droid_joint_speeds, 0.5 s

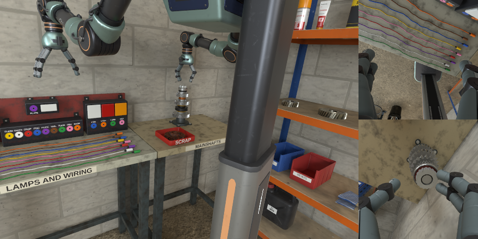R joints 17 43 86 42 -103 -14, 483 -496 290, 1 -1 -100, 98 19 0, 56, tips 0 -37 145, 12 36 147, -12 36 147. L joints 42 -7 73 -5 -115 92, 607 186 339, 0 0 -100, 0 -100 0, 126, tips 0 75 145, 12 -74 147, -12 -74 147. Torso joints 918. Base. Camera -284 598 449, 56 -77 -30, -80 -60 6

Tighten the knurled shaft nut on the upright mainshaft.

[-0.57, 0.40, 0.68, 0.45, 0.17, 0.55, 0.55, 0.000, 0.000, 0.000, 0.000, 0.000, 0.000, 0.000, 0.000, 0.000, 0.01, 0.00, -0.03, 0.01, 0.01, 0.00, 0.00, 0.000, 0.000, 0.000, 0.000, 0.000, 0.000, 0.000, 0.000, 0.000, 0.000, 0.000, 0.000, 0.000]
